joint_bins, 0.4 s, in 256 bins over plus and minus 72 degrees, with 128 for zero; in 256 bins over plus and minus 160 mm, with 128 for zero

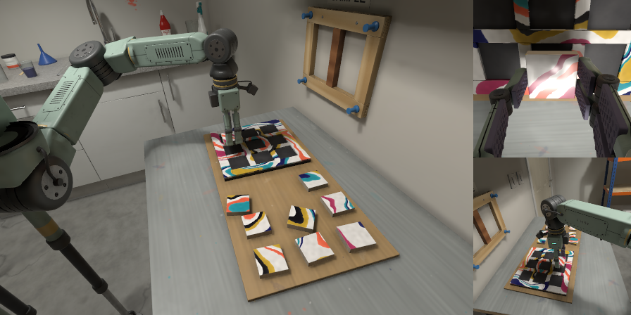R joints -71 111 81 103 68 93 -30, 683 130 79, 0 0 -100, -8 -100 0, 53. Torso joints 580. Base. Camera 525 -485 459, 21 78 -60, 94 -32 -8

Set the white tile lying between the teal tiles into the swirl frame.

128 126 130 129 130 126 127 93 128 128 128 128
